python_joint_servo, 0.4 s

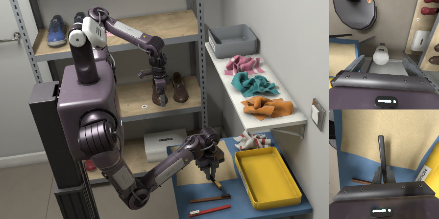R joints 12 -3 -29 94 12 -106 89, 463 -40 44, 0 0 -100, 95 32 0, 13. L joints 7 114 -21 129 -65 10 125, 320 400 181, 0 0 -100, 0 100 0, 110. Torso joints 763. Base. Camera 240 -1187 1207, 4 82 -57, 99 -12 -9
right.servo_j([0.204, -0.049, -0.501, 1.646, 0.204, -1.849, 1.545])
right.gripper.move(0.013)
left.servo_j([0.123, 1.987, -0.366, 2.248, -1.135, 0.183, 2.185])
left.gripper.move(0.110)
torso.move(0.763)
base.move(0.000, 0.000, 0.000)

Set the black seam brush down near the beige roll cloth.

right.servo_j([0.220, -0.031, -0.569, 1.646, 0.316, -1.854, 1.747])
right.gripper.move(0.010)
